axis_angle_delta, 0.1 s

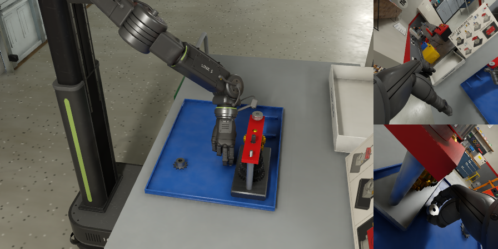R 528 -381 21, 0 0 -100, 8 -100 0, 21, tips 13 22 104, 19 56 105, 5 55 105, -8 34 51, -17 33 46. L 500 -102 486, 0 0 -100, -100 0 0, 81, tips 13 10 103, 18 -89 104, 3 -90 105, -11 -90 102, -24 -88 86. Base. Camera 644 -1302 797, -20 79 -58, 98 22 -4

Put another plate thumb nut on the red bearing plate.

right position: 0.0 0.0 0.1; gripper: 0.6; thumb: 0.1 1.2 -0.3; index: -0.1 -0.7 -0.2; middle: 0.0 -0.6 -0.2; ring: -0.1 0.0 -0.2; little: 0.0 0.0 -0.2
left position: 0.0 0.0 0.0
base: 0.0 0.0 0.0
